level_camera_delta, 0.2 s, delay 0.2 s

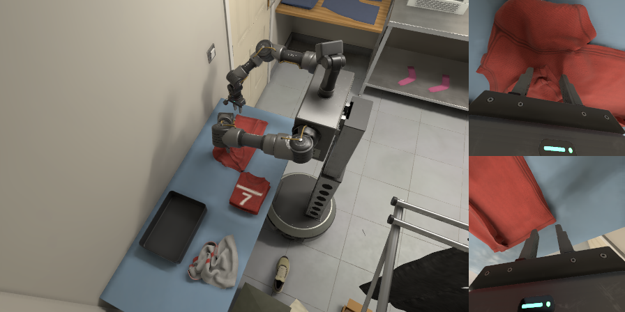R -69 1498 1270, 4 100 -2, -76 4 65, 34. L -123 1542 1000, -1 100 0, 37 1 93, 53. Base. Camera 1573, -5 85 52, 100 6 0

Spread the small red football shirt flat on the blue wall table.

R498504501499494500500 L489479501500489500497 B500500500
